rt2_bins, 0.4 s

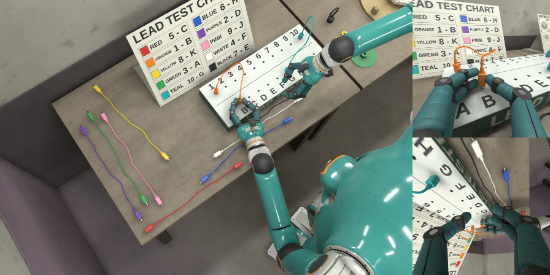R 435 -206 135, 33 37 -87, -75 67 0, 35, tips 0 -27 145, 12 26 147, -12 26 147. L 532 -83 76, 81 -57 -12, -58 -81 -6, 9, tips 0 14 144, 12 -12 147, -12 -11 147. Base. Camera 267 413 1351, 21 -24 -95, -77 -63 0

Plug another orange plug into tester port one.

0 128 128 128 128 128 128 183 128 128 128 128 128 128 128 128 128 128 128 123 128 128 128 255 128 125 126 128 131 126 128 131 126 128 128 128
